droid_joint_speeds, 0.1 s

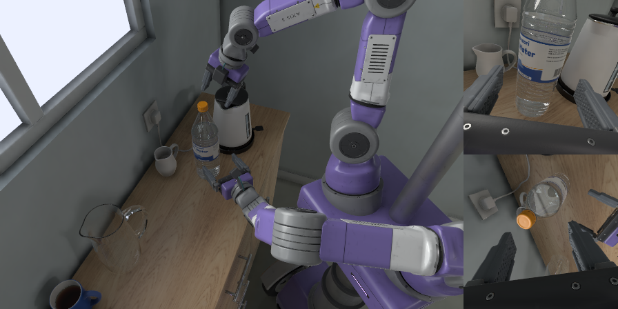R joints 40 -16 2 121 154 -45 118, 272 -463 374, 21 -26 -94, -54 77 -33, 70. L joints -27 90 21 93 134 50 -21, 296 -402 144, 9 -99 -11, -100 -9 0, 94. Torso joints 295. Camera 548 234 951, -28 -61 -74, -91 42 0

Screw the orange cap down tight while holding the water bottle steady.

[0.05, -0.55, 0.13, 0.53, -0.25, 0.44, 0.26, 0.26, 0.09, -0.09, -0.04, 0.23, -0.01, 0.11, -0.08, 0.00, 0.000]
